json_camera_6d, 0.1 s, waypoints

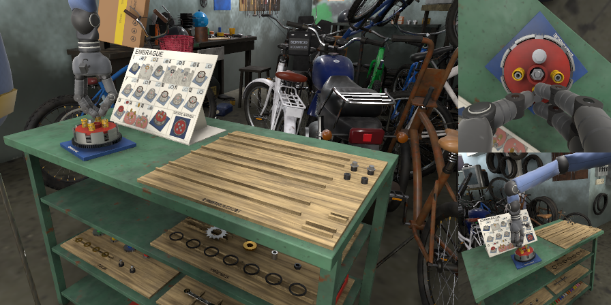R -406 -131 1115, 0 93 38, -100 -1 2, 0, tips 0 -12 176, 15 9 177, -15 9 177. Base. Camera 403, 0 -93 -37
{"arm": {"position": [-0.406, -0.131, 1.115], "rotation": [-0.019, 0.378, -0.926, -1.000, -0.009, 0.017], "gripper": 0.000, "thumb": [0.000, -0.012, 0.176], "index": [0.015, 0.009, 0.177], "middle": [-0.015, 0.009, 0.177]}, "base": [0.000, 0.000, 0.000]}

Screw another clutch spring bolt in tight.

{"arm": {"position": [-0.406, -0.127, 1.114], "rotation": [-0.612, 0.299, -0.732, -0.791, -0.231, 0.566], "gripper": 0.000, "thumb": [0.000, -0.006, 0.173], "index": [0.015, 0.006, 0.176], "middle": [-0.015, 0.006, 0.176]}, "base": [0.000, 0.000, 0.001]}
